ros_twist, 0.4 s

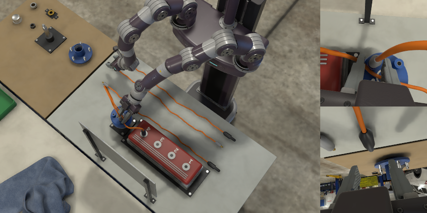R 351 -459 71, 1 -74 -67, 100 1 0, 52. L 596 -151 162, 67 -11 -73, -16 -99 1, 31. Base. Camera 989 453 1852, -31 -27 -91, -64 77 -1

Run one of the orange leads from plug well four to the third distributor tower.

right_twist: {linear: {x: -0.001, y: 0.001, z: 0.001}, angular: {x: 0.00, y: 0.00, z: 0.00}}
right_gripper: {position: 0.052}
left_twist: {linear: {x: -0.001, y: 0.000, z: 0.001}, angular: {x: 0.00, y: 0.00, z: 0.00}}
left_gripper: {position: 0.031}
cmd_vel: {linear: {x: 0.000, y: 0.000}, angular: {z: 0.000}}
